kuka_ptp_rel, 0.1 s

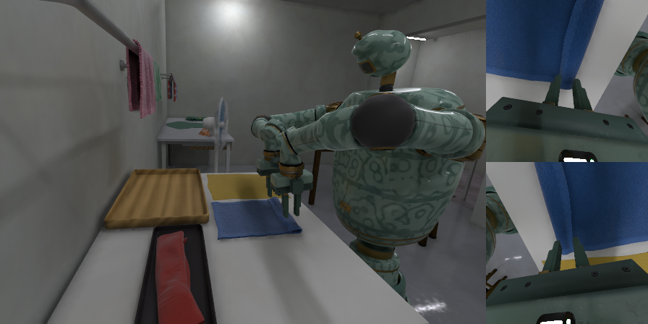R joints 85 31 -85 117 122 -114 33, 381 -87 56, -10 1 -99, 99 0 -10, 23. L joints 108 23 -110 114 122 -85 23, 382 63 54, -11 -1 -99, -99 -1 11, 23. Torso joints 297. Base. Camera 693 702 386, -23 -94 -26, -97 22 6

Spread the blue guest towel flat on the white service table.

R: PTP_REL {A1 0.38, A2 0.08, A3 -0.81, A4 2.95, A5 -2.69, A6 -0.05, A7 2.85}
L: PTP_REL {A1 0.75, A2 -0.12, A3 -0.52, A4 3.03, A5 -3.68, A6 0.58, A7 3.58}
